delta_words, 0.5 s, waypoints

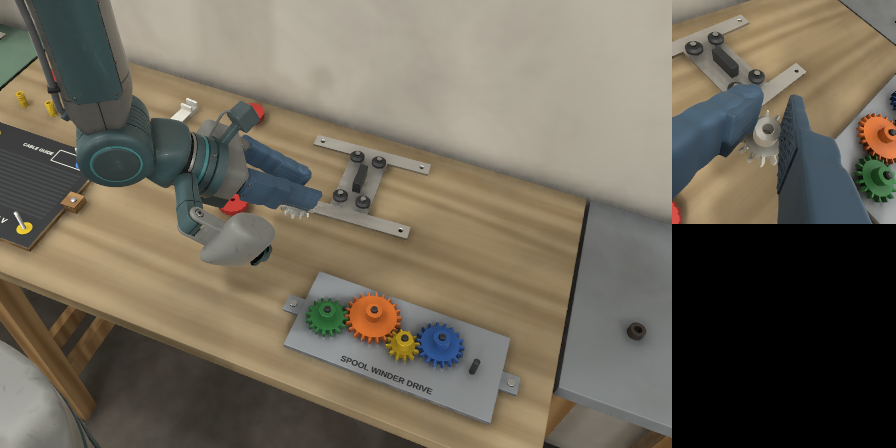R -11 595 517, 79 57 22, 26 1 -97, 18. Camera 685, 3 78 62, 100 -4 0

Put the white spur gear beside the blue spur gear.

R right 134 down 3 near 136 cw 15 close 18
